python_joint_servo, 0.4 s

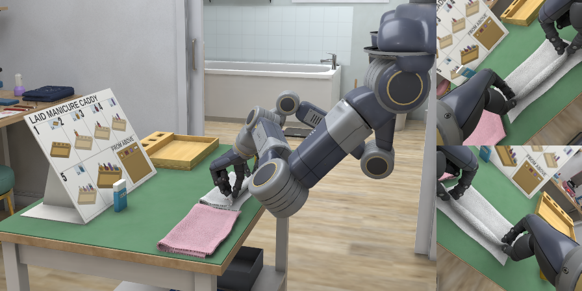R joints 57 14 -56 110 16 -81 0, 465 -210 37, -2 4 -100, 99 11 -2, 0, tips 15 31 124, 24 45 124, 7 46 124, -10 43 56, -22 42 51. L joints 16 48 -80 93 20 -76 55, 478 -42 35, -3 -3 -100, -96 28 2, 1, tips 14 -31 124, 19 -47 124, 7 -46 125, -10 -43 56, -22 -42 51. Torso joints 544. Base. Camera 112 1316 556, 27 -92 -27, -96 -28 -1
right.servo_j([0.987, 0.248, -0.979, 1.918, 0.281, -1.420, -0.007])
right.gripper.move(0.000)
right.move_thumb(0.015, 0.031, 0.124)
right.move_index(0.024, 0.045, 0.124)
right.move_middle(0.007, 0.046, 0.124)
right.move_ring(-0.010, 0.043, 0.056)
right.move_little(-0.022, 0.042, 0.051)
left.servo_j([0.282, 0.837, -1.391, 1.623, 0.353, -1.330, 0.952])
left.gripper.move(0.001)
left.move_thumb(0.014, -0.031, 0.124)
left.move_index(0.019, -0.047, 0.124)
left.move_middle(0.007, -0.046, 0.125)
left.move_ring(-0.010, -0.043, 0.056)
left.move_little(-0.022, -0.042, 0.051)
torso.move(0.544)
base.move(0.000, 0.000, 0.000)

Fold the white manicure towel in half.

right.servo_j([0.993, 0.233, -0.981, 1.916, 0.272, -1.412, -0.018])
right.gripper.move(0.012)
right.move_index(0.024, 0.062, 0.126)
right.move_middle(0.008, 0.062, 0.126)
right.move_ring(-0.010, 0.039, 0.063)
right.move_little(-0.021, 0.040, 0.056)
left.servo_j([0.288, 0.827, -1.399, 1.621, 0.345, -1.323, 0.951])
left.gripper.move(0.013)
left.move_thumb(0.015, -0.031, 0.124)
left.move_index(0.023, -0.063, 0.126)
left.move_middle(0.007, -0.062, 0.126)
left.move_ring(-0.010, -0.042, 0.062)
left.move_little(-0.022, -0.040, 0.056)
